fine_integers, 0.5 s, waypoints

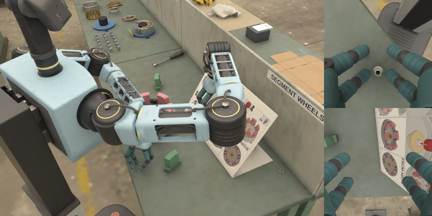R 469 -282 251, 0 0 -100, 87 -50 0, 69, tips 19 -42 131, 19 43 131, -19 42 131, -19 -43 131. L 203 -118 33, -40 -16 -90, -40 92 1, 20, tips 19 18 131, 19 -18 130, -19 -17 130, -19 17 130. Base. Camera -199 -697 919, 53 55 -65, 68 -73 -7
46867,-28181,25093,27130,15761,24,6907,1862,-4233,13115,1857,4295,13097,-1857,4240,13144,-1857,-4279,13088,20348,-11752,3255,5506,-26474,1132,2032,1864,1835,13054,1857,-1817,13004,-1857,-1743,12995,-1857,1728,13012,0,0,0

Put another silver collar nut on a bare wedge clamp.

46947,-28269,25031,27125,15759,1,6871,1862,-4279,13117,1857,4271,13099,-1857,4311,13122,-1857,-4257,13092,20332,-11761,2409,5527,-26485,1155,1833,1864,1734,13130,1857,-1722,13101,-1857,-1798,13051,-1857,1789,13068,-27,3,6
